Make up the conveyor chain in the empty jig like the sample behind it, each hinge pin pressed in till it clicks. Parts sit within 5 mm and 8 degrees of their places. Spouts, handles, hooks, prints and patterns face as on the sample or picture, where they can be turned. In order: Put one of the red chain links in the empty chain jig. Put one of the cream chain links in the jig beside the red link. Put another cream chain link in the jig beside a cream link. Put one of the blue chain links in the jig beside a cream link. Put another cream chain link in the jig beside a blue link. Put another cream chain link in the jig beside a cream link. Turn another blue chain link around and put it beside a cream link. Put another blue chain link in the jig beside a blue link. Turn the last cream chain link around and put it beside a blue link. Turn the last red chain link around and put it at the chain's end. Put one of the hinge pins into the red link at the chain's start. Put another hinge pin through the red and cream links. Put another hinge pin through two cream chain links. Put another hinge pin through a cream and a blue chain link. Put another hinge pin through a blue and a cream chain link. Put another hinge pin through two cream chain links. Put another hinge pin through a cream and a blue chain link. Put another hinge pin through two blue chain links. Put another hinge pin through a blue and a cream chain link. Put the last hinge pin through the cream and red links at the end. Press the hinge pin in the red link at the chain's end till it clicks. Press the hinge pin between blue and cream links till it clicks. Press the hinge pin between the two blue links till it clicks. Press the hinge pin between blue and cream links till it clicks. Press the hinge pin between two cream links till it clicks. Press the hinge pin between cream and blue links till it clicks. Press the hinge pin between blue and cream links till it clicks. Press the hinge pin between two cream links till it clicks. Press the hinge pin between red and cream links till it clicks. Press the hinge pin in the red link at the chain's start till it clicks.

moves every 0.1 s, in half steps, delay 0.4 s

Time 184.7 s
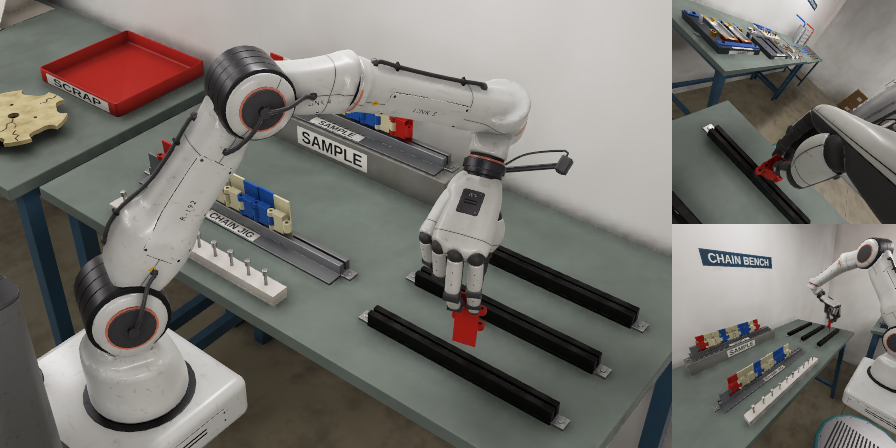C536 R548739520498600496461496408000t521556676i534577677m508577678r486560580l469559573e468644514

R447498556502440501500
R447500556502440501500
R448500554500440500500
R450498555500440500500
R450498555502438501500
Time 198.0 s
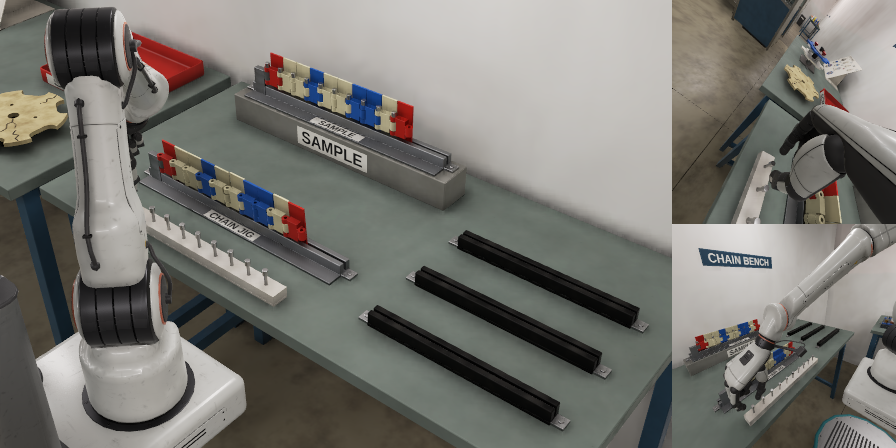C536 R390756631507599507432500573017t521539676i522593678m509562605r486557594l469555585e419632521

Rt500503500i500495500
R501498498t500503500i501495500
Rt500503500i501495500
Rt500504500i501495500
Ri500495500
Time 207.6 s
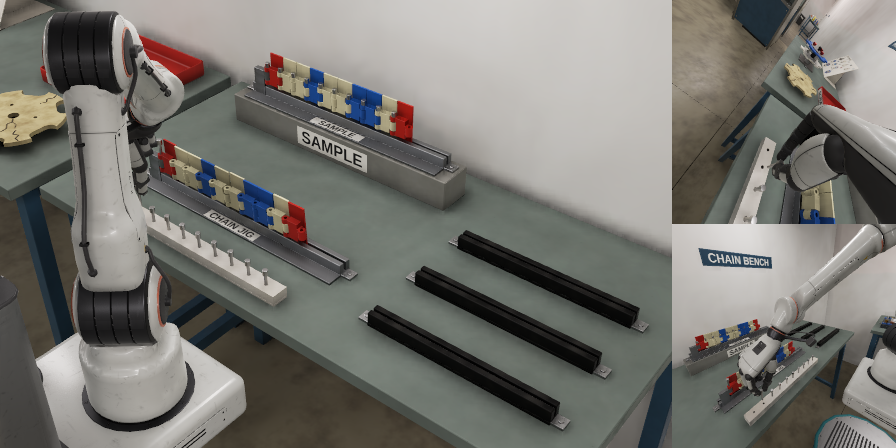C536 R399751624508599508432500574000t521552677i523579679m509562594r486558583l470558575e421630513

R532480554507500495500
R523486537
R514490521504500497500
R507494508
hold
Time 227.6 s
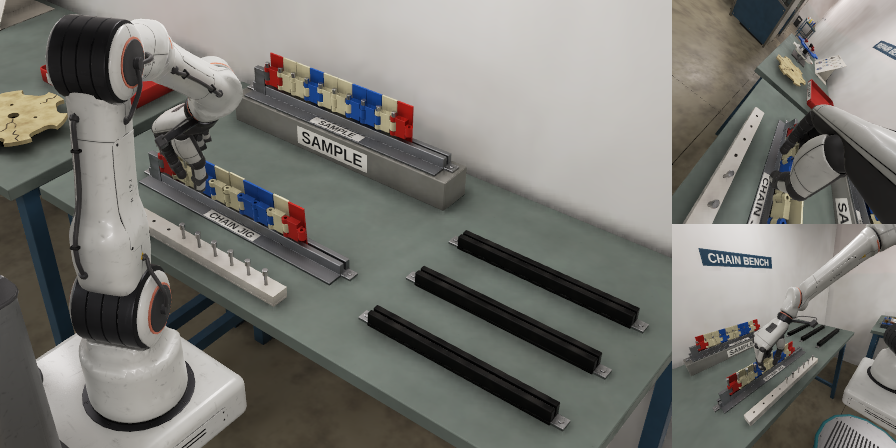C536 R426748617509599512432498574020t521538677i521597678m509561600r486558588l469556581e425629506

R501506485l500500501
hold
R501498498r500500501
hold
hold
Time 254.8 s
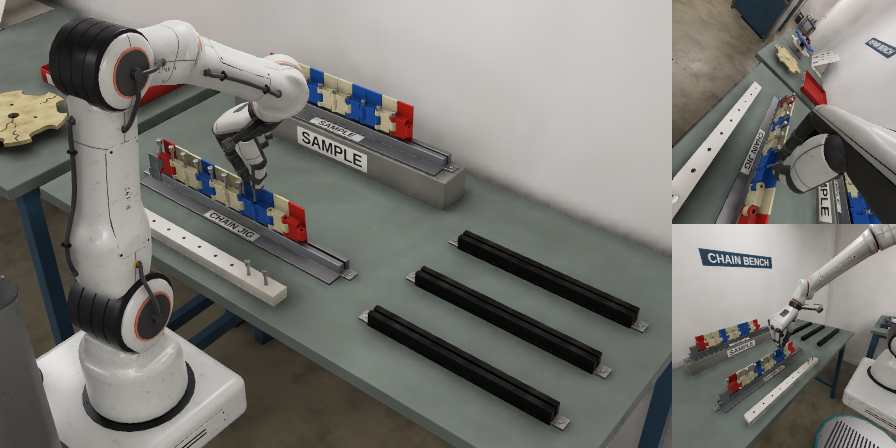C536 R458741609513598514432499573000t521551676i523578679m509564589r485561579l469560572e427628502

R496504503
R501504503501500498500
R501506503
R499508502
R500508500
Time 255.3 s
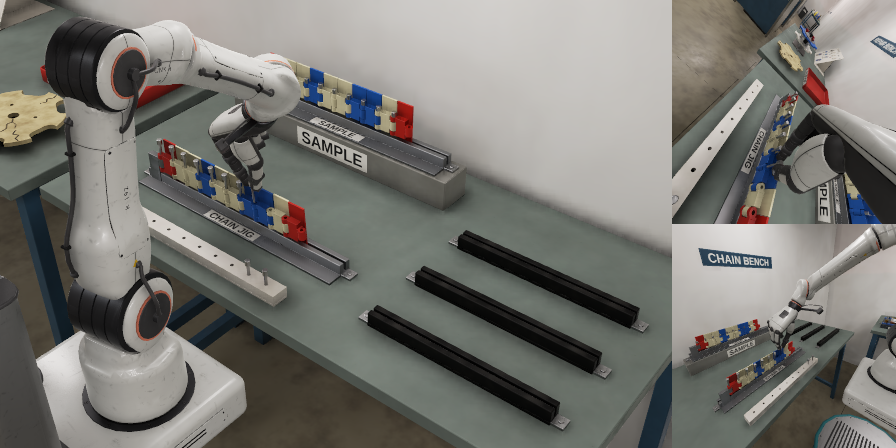C536 R457742609518597513432502573000t521551676i523578679m509564589r485561579l469560572e427628501

R502508496
R504506497497500501500
R504506497496500503500
R503508499
R503510499499500502500
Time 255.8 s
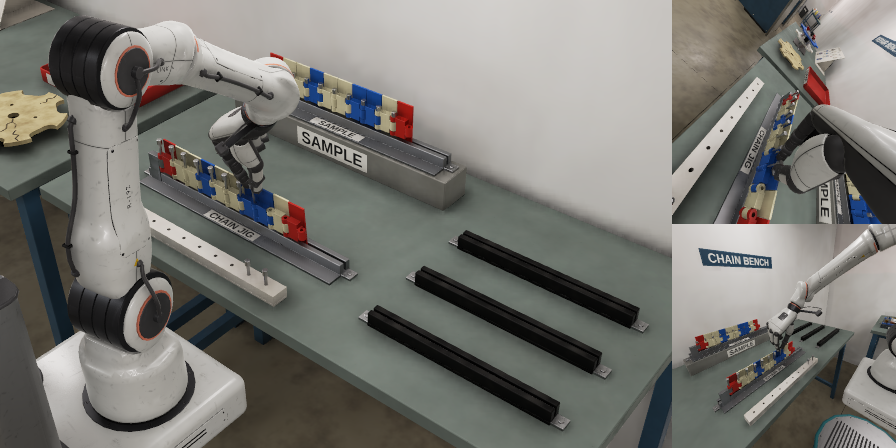C536 R457744610518597514432502573000t521551676i523578679m509564589r485561579l469560572e427628503

R502508501499500502500
hold
hold
R499502497t501506498i501492497
Rt501503500i501496499
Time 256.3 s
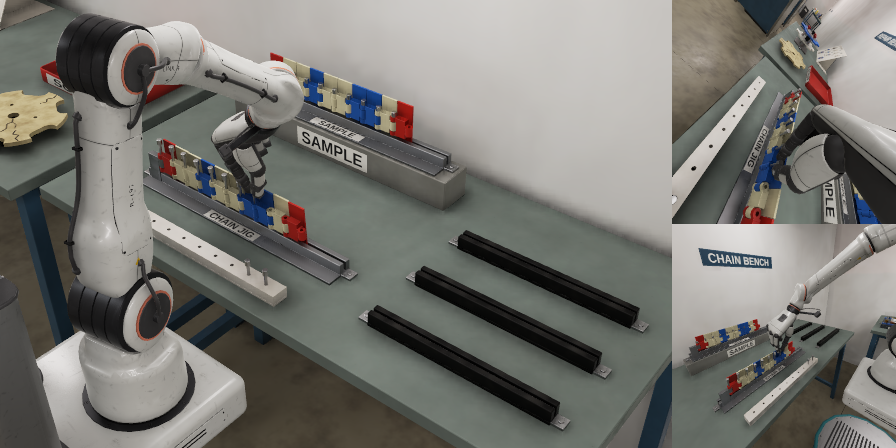C536 R457747610516598512432503573000t521551676i523578679m509564589r485561579l469560572e429629505

R501502498t501500500i500501500
Rt500499500
R502496496t500499500i500502500
R502488492499500502500t500498500i500502500
R501482478t500496500i499504500
R502482462499500502500t500491500i498514499m500498507r500498506l501498505
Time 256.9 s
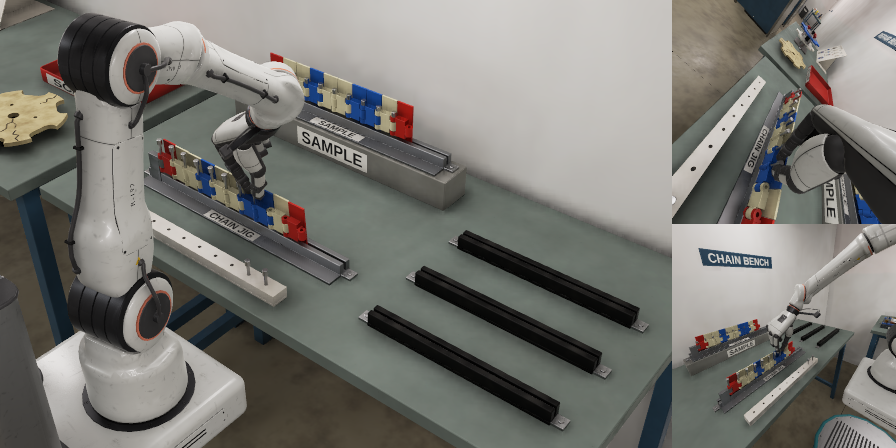C536 R457747611516598511432503573000t522549677i523578679m509564589r485561579l469560572e429629506

R504494438498500504500t500487500i498520498m500499506r500498505l500498504
R505508419497500505500t500491500i499515499m500499511r500497509l501497507
R506526405496500507500t500497500i500505500m500500506r500500506l500499503
R506538401493500508500t500501500i500497501m499501505r500500505l502497505
R505540410494500506500m499500503r500500503l501498504
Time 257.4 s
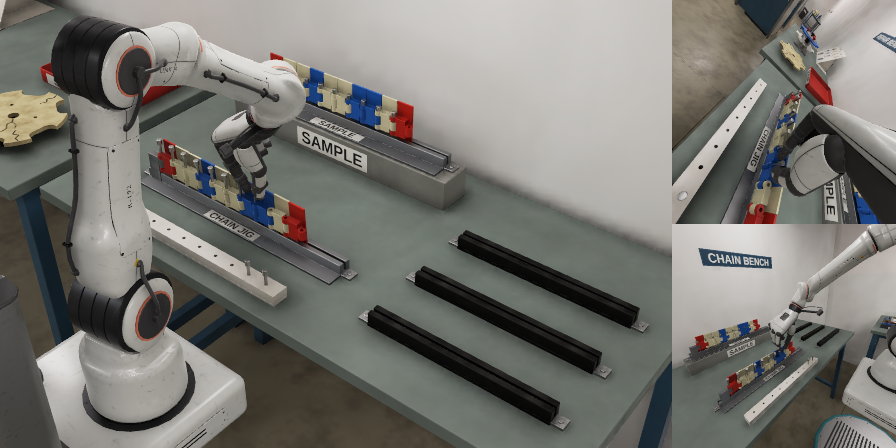C536 R458744606515598511432502573008t521544677i522584679m509563590r486560581l469559573e427628502

R505534423494500506500m500500503r500500503
R504524443m500500503r500500502l500500502
R503516465m500500503r500499502l500501502
R500508484
R499502493497500501500m500500502
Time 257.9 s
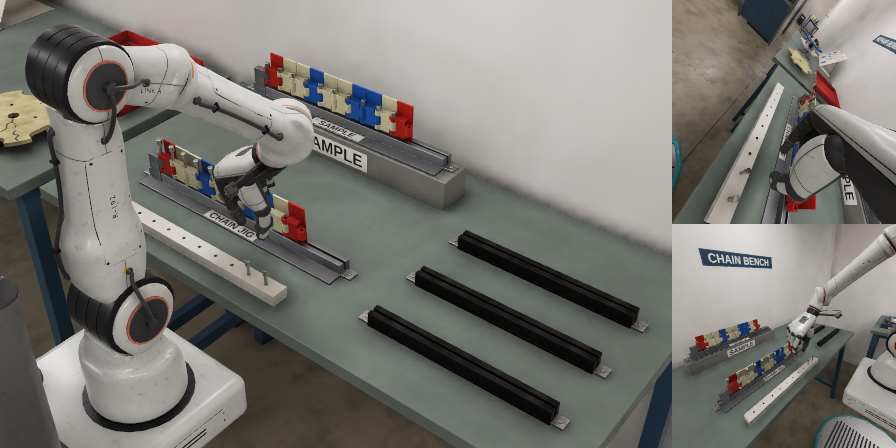C536 R459751583510599510432500573022t521537677i522597678m509562601r486558591l470555582e422628494

R501500498
Rl501500500
hold
hold
hold
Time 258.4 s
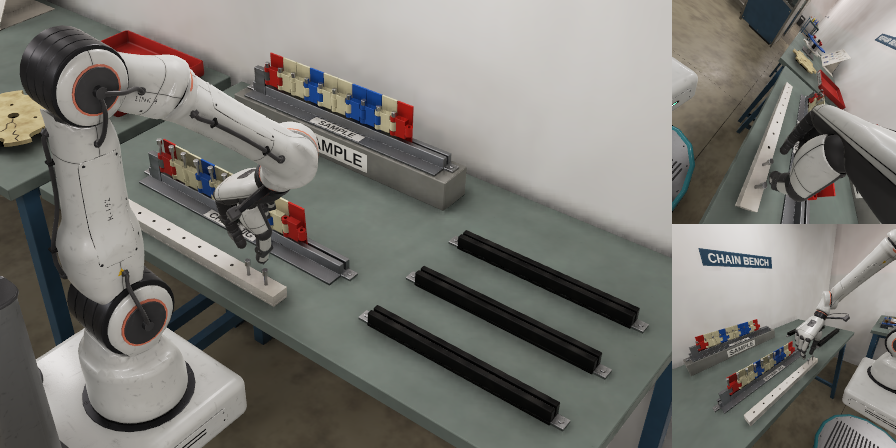C536 R459755574508599508432500573021t521537677i522596678m509562605r486557594l469555585e422628493

R496504495t500505500i500494500
R493508492
R491516491i500493500
R493522492t500504500i501493500
R497522494t500504500i501493500
R499514497t500504500i501493500
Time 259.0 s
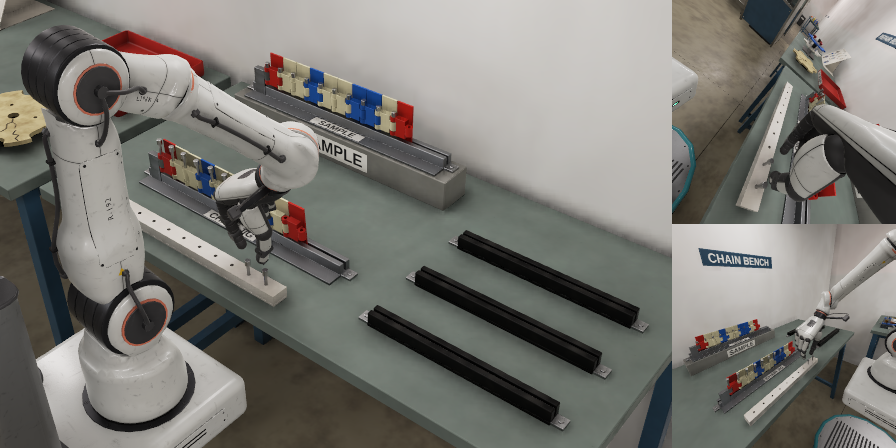C536 R459756574508599507432500573019t521538677i522595679m509562605r486557594l470555585e422628493

R500506500t500504500i501493500
Rt499504500i500493500
Rt499504500i500493500
Rt500505500i500496499
R501500498t500502500i500498499
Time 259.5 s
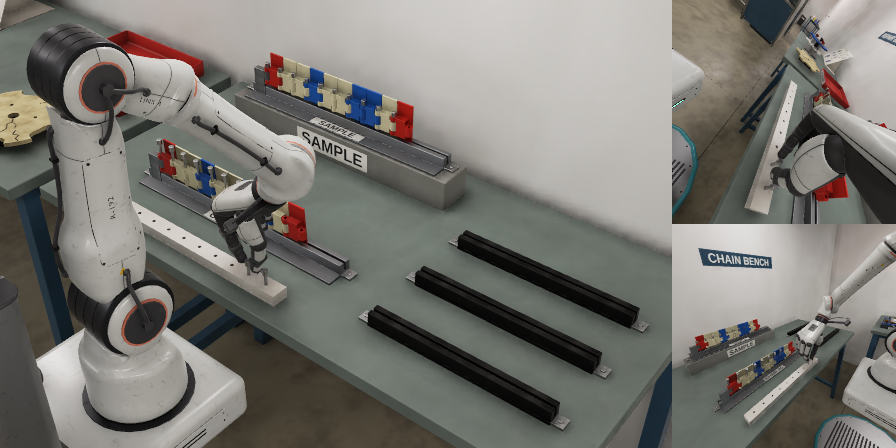C536 R458761573508599507432500573007t522545677i523584679m509562606r486557594l470555585e423628494

Rt500504499i501492498m500500499r500500499l500500499
Rt501508497i502490497m500500495r500500496l500501497
R502500496t501509497l501501496
R502494496m500500495r500500496l501501496
R501486498t501507498m500500496r500500496l501501496
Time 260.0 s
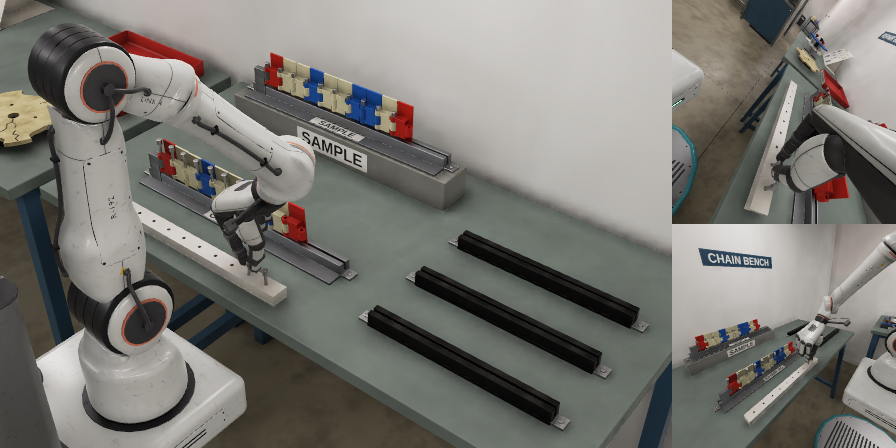C536 R457761573508599507432500573000t521549677i523577679m509562606r486557594l470555585e423628494

R503474499m500500496r500501496
R502466501m500500496r500501496l501501497
R504458509m500500496r500501496l500501497
R507454522501500498500m500500496r500501496l500501497
R511458542m500500496r500501496l500501497
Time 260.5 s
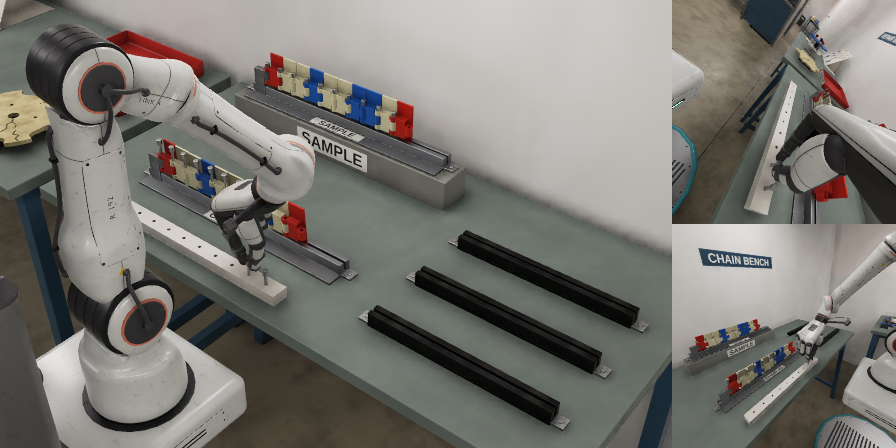C536 R457760573508599507432500573000t521549676i523577679m509562599r486557588l470557579e423628494

R515464560504500497500m500501496l500501497
R522468578505500496500r499502498
R524470586507500495500
R523476580507500495500
R517482566507500495500t502508498m500501499r500502499
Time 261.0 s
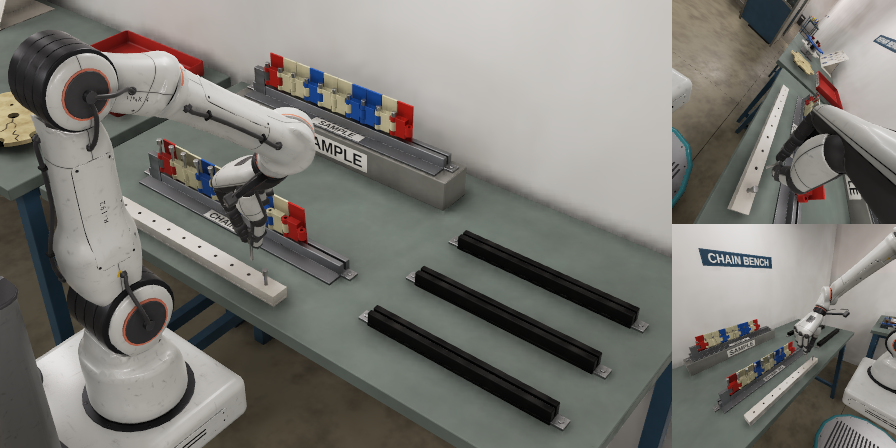C536 R459749578509599508432500573000t521549676i524576679m509562592r486558582l469558574e419628491

R512488545506500497500
R508492527505500498500
R505496512
hold
hold
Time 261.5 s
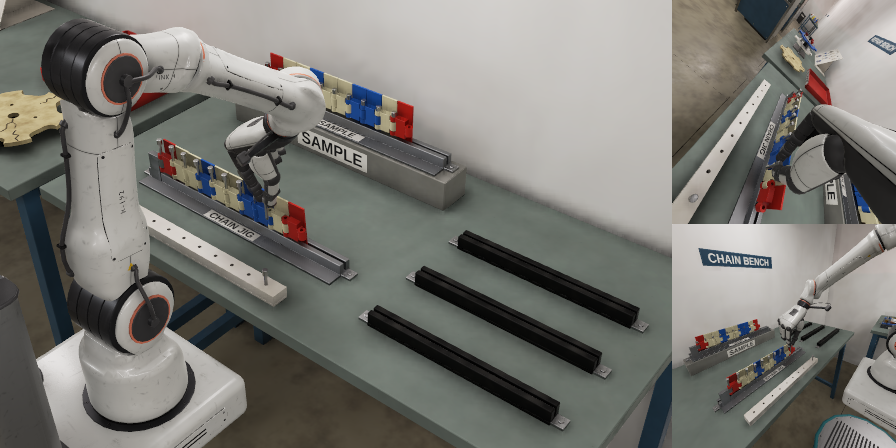C536 R464742599513598512432500573000t521549676i524577679m509563590r486560580l469559572e427628499

hold
hold
hold
hold
R498500499501502498500
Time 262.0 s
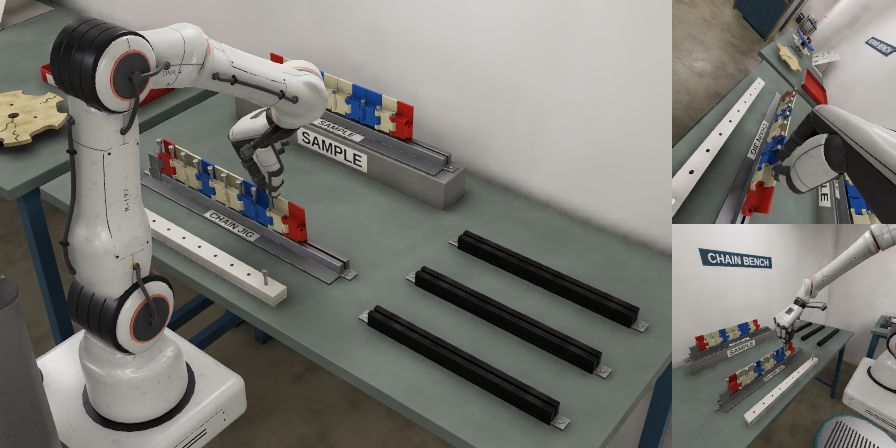C536 R466741603513598514432499573000t521549676i524577679m509564589r486561580l469559572e428628501

R493502501501502494500
R489504503500500491500
R492504502499500493500
R498504504
R501504503
R501506503
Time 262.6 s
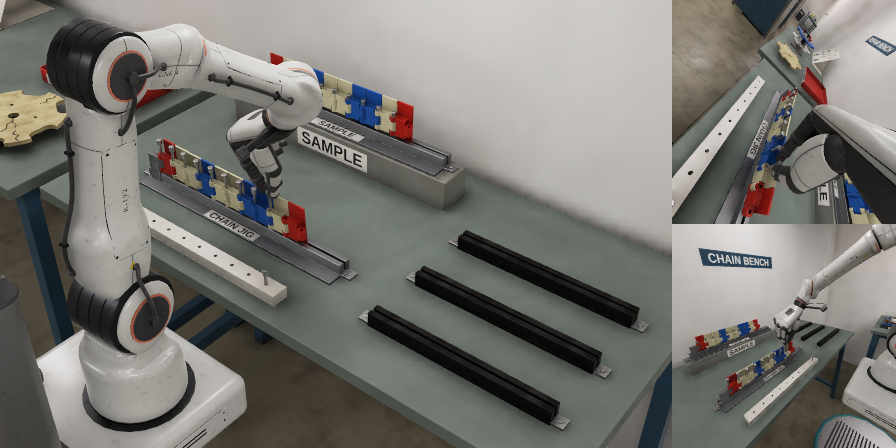C536 R465741603516598514433501574000t521549676i524577679m509564589r486561580l469559572e427628500

R500508500
R501508498
R501508498499500502500
R503506499498500504500
R504506500496500503500
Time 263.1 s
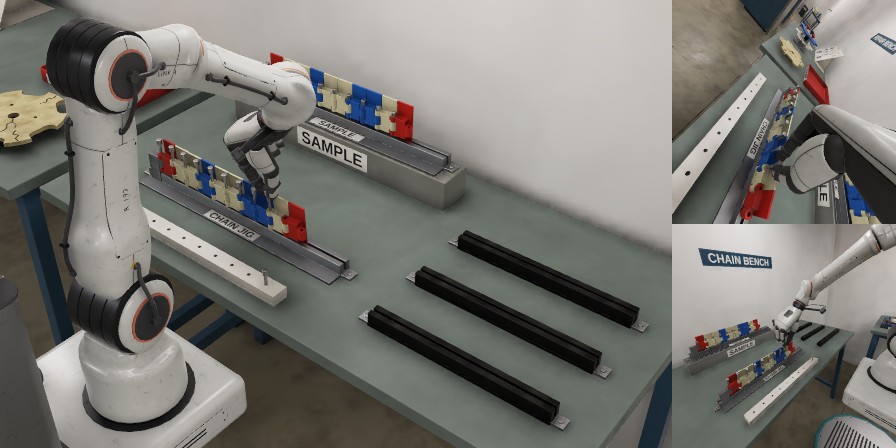C536 R464743604518597513433503574000t521549676i524577679m509564589r486561580l469559572e427628501

R503508499
R500510500499500502500
R500508500
hold
Rt503508498i501491497
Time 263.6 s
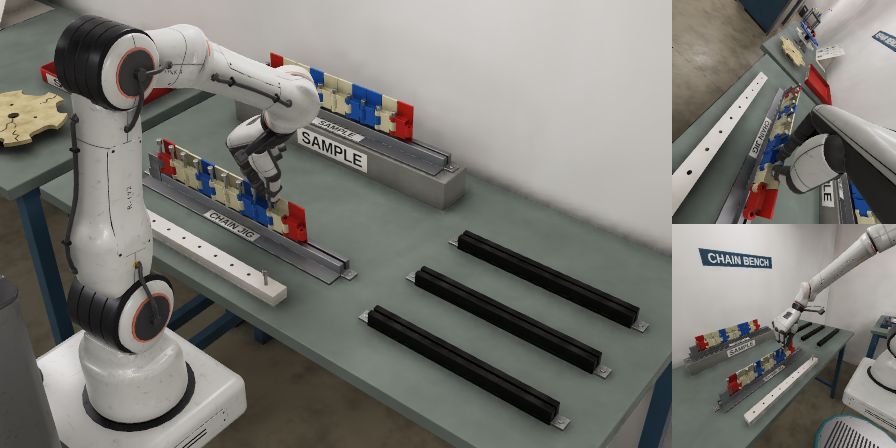C536 R465746604517598512433503574000t521549676i524577679m509564589r486561580l469559572e429629503

hold
Rt503507498i501492497
R501502498t501504499i501496499
Rt499500500i501500500
R501502498t499499500i500501500
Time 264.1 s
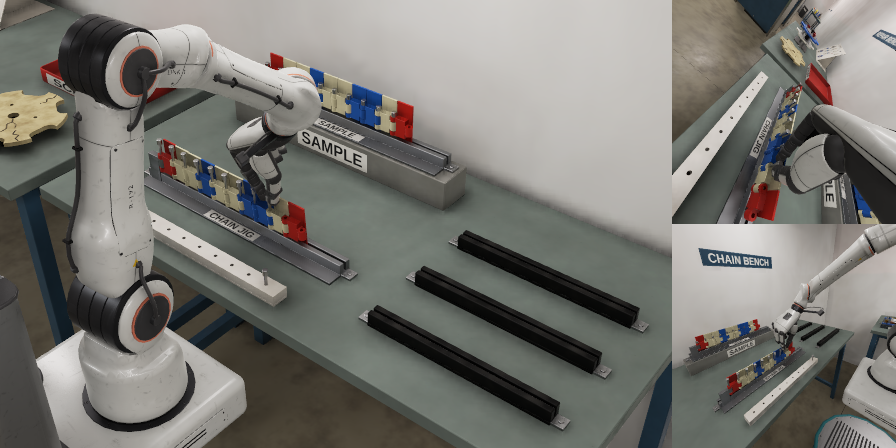C536 R465747605516598511433503574000t522549676i523576679m509564589r486561580l469559572e430629504

Rt500498500i500501500
R499498497t500498500i499502500
R500490496t500497500i499503500
R501482485499500502500t500492500i498515499m500501504r500500504l500499502
R504480468t500487500m500498509r500497508l501497508
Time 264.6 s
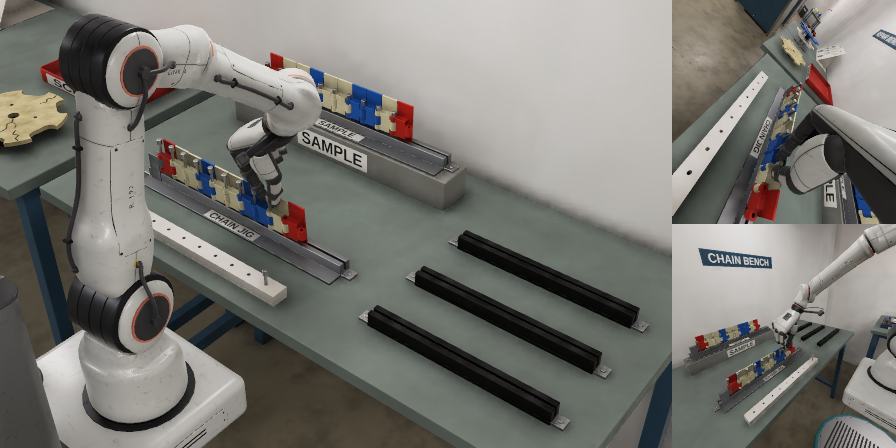C536 R465747605516598511433503574002t521548677i524578679m509564589r486561580l469559572e430629505

R505490444498500504500t500490500i499514499m500495509r500498505l500498505
R508504422497500505500t500496500m500498509r500497508l501497505
R509520407496500507500t500501500m500502505r500498506l501498504
R509534398494500506500t500503500m500502505r500499506
R507540402494500506500l501500503
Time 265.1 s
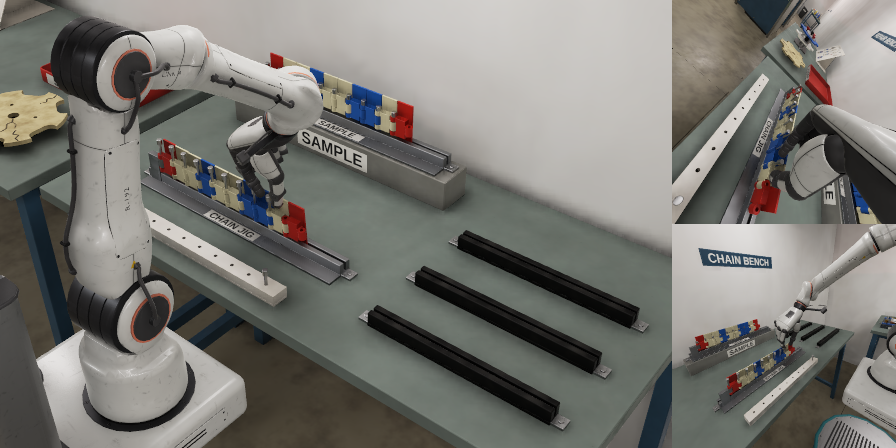C536 R465744600515598511432502574019t521537677i522591678m509563596r486559585l469557577e428628502

R507536415494500506500r500500502
R506528435m499499502l500501502
R503520456494498503500
R502512476
R502504492497500501500
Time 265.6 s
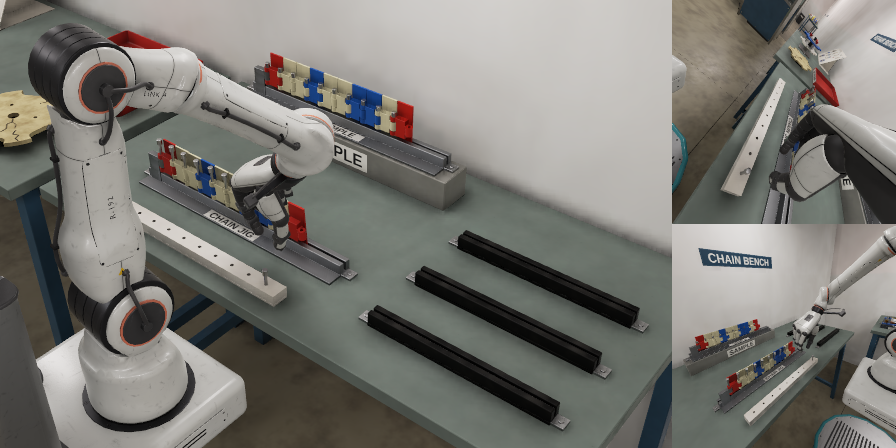C536 R467751575510599510433499574021t521537677i522596678m509562604r486558593l470555583e423628494

R499500497
hold
hold
hold
hold
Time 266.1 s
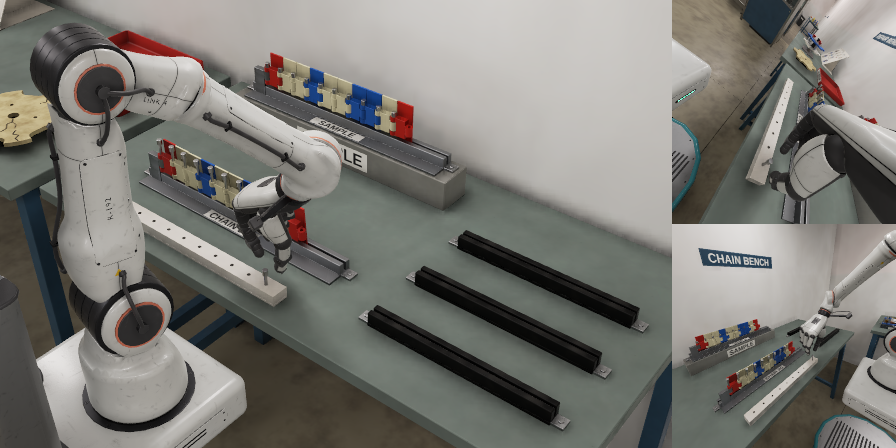C536 R468755567508599508432500574020t521537677i522596678m508561606r486557594l470555584e424628494

R498504495t500503500i499497500
R493510492t500505500i499496500
R491518491t500505500i500495500
R491522491t500505500i500495500
R497520494t500504500i501495500
R499514497t500504500i501495500
R501508498t500504500i501494500
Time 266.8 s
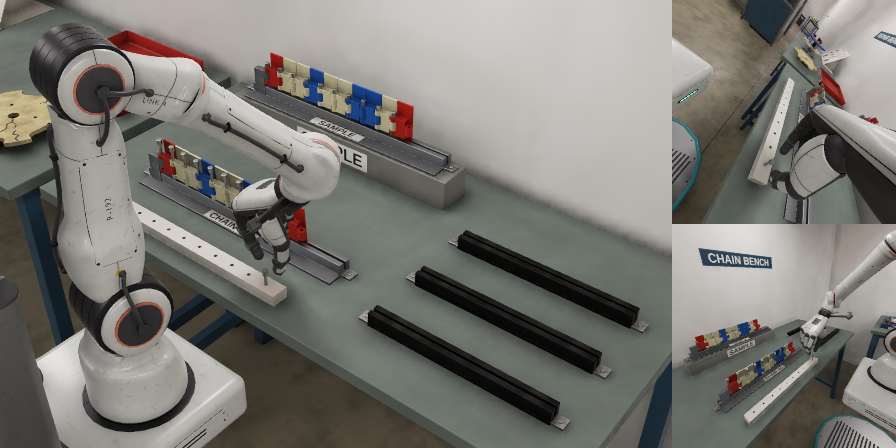C536 R467756566508599507432500574017t521540677i521595678m509561605r486557594l470555584e423628494

Rt500504500i501495500
Rt500504500i501495500
Rt499504500i500495500
Rt499504500i499495500
Rt500505500i500494500
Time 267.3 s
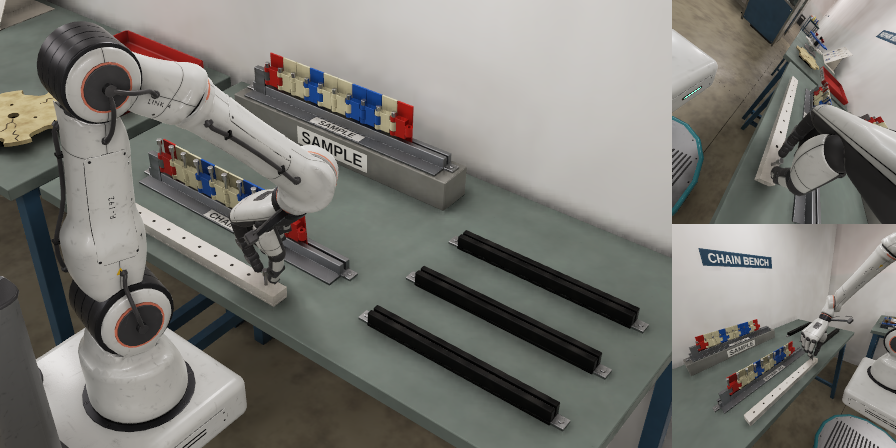C536 R466761565508599507432500574006t522547677i523587678m508561606r486557594l470555584e425628495

Rt501501499i500498499
R500498500t501505498i501495498m500500498r500500498l501500499
R500494500t501508497i501492497m501499495r500500496l501501496
R501486498r500500496
R501476498m500500495r500500496l501501496
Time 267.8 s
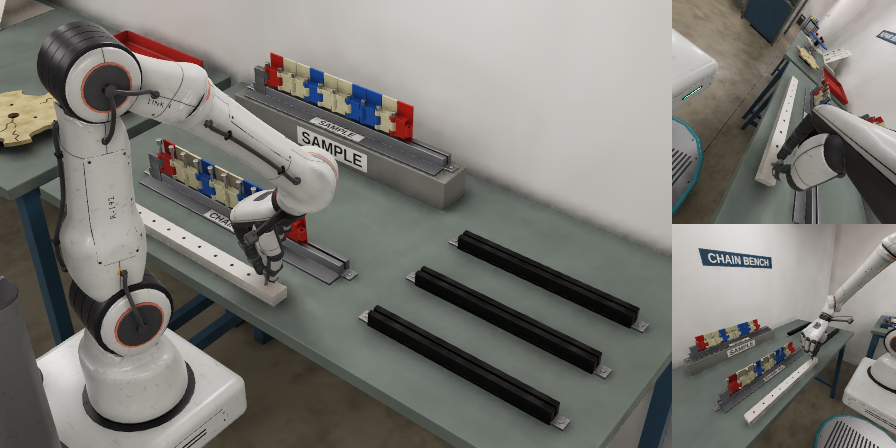C536 R466761565508599507432500574000t521552677i523581679m508561606r486557594l470555584e425628495

R502466501m500500495r500500496l501501497
R501458510r500500496l501501497
R506454523501500498500m500500496r500501496l500501497
R510456544502500496500m500500496r500501496l500501497
R514464562504500497500
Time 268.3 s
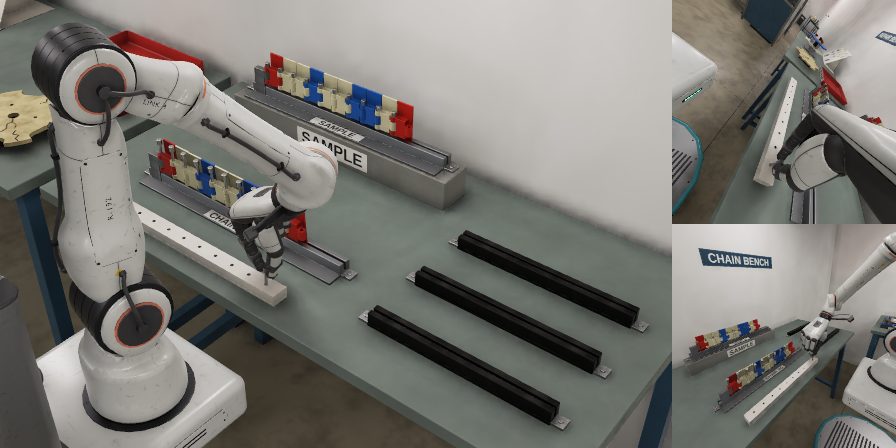C536 R466758565508599507432500574000t521552676i523580678m509561600r486557589l470556580e423628494

R519468578506500497500m500500496r499501496l500501497
R522472587507500495500
R518478580507500495500m500501497r499501497l500501498
R515482569507500495500
R510488549506500497500m500502498r500502499
